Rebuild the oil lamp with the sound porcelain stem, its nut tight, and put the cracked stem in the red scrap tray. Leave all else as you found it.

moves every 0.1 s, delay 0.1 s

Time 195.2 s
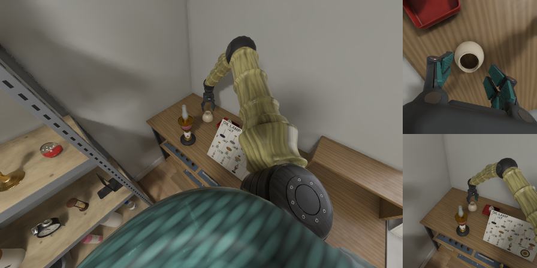C550 R515688482500600499402500482076e540549396 E461550

Re499504501
hold
hold
hold
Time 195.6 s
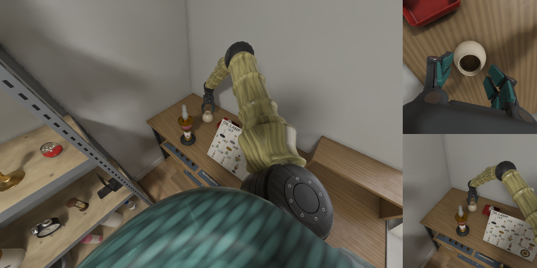C550 R514689482500600500402500482076e540550397 E461550

R500506499
R500512498
R500512498
R499508499
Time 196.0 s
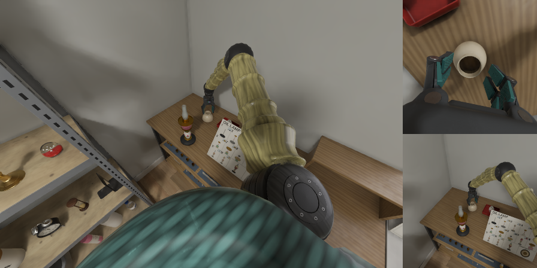C550 R515693482500600500402500482076e539553397 E461550

R500505499
R500503499
hold
hold
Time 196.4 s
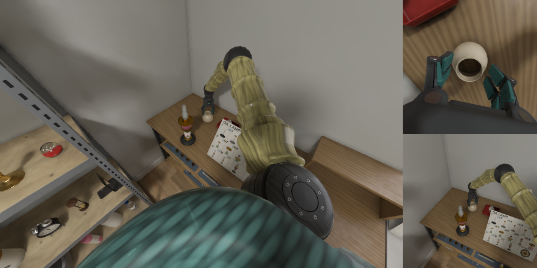C550 R515695482500600500402500482076e539555397 E461550

R500499500500500500473
hold
hold
hold
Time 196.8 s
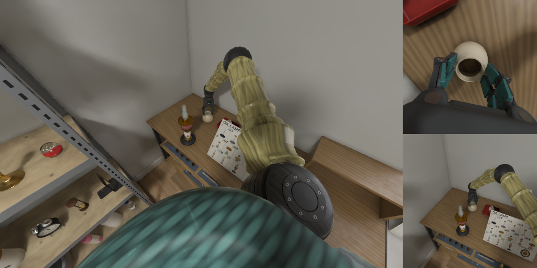C550 R515695482500600500402500482054e539555397 E461550

hold
R499500499500500500492
hold
hold
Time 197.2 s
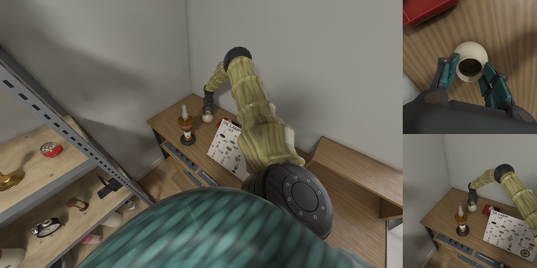C550 R515695482500600500402500482054e539555397 E461550

R499489499
R499476499
R498460498
R497451494
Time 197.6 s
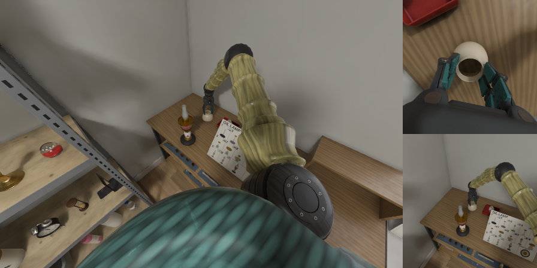C550 R514689481499600500402499482054e540547396 E461550

R495446492
R493446490
R491447488e505456487
R490448485e504457485
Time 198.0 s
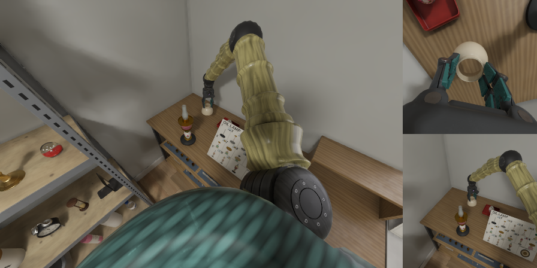C550 R512667478499600501402500482054e542527391 E461550

R488449482e502457483
R486450479e500459482
R484451478e499459480
R484453476e498461479
